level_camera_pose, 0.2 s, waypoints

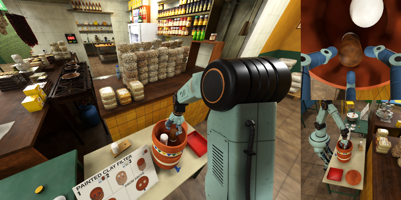R 166 563 447, 0 100 -1, -29 1 96, 55, tips 0 -36 147, 31 17 146, -31 18 147. Base. Camera 889, 0 58 82, 100 0 0
R541641362500600499471501596055t500500500i500500500m500500500 B500500500

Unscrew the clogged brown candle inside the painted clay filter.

R542641362500600499517501598055
